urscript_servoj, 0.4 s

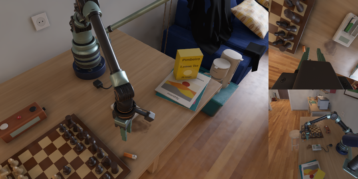R joints -25 46 78 57 140, 457 212 77, -1 -1 -100, -91 42 1, 26. Camera 822 240 710, -68 0 -73, 2 100 -1
servoj([-0.4340, 0.8037, 1.3533, 0.9997, 2.4425])
rq_move(172)

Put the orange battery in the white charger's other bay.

servoj([-0.4136, 1.0604, 0.9663, 1.1209, 2.3010])
